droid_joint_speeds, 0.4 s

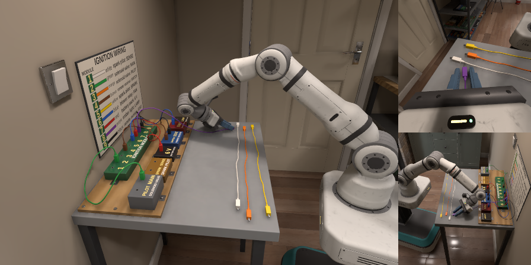R joints 5 47 78 -35 99 -36, 557 -173 868, -64 -52 -57, -63 77 1, 22. Torso joints 364. Base. Camera 279 785 1350, 36 -81 -46, -92 -39 -4

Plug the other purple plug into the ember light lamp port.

[0.00, 0.01, 0.01, -0.01, -0.02, 0.02, 1.00, 0.000, 0.000, 0.000, 0.000]
